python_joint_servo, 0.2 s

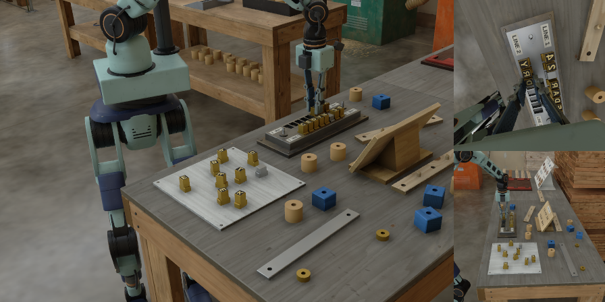R joints -46 46 20 88 -19 49 -38, 311 484 58, 0 0 -100, 93 37 0, 19. Torso joints 400. Base. Camera 1637 -174 704, -85 24 -47, 31 95 -7
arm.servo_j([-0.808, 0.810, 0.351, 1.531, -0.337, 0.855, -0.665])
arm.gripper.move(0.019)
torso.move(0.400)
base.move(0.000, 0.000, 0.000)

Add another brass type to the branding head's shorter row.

arm.servo_j([-0.808, 0.809, 0.351, 1.533, -0.337, 0.854, -0.665])
arm.gripper.move(0.034)
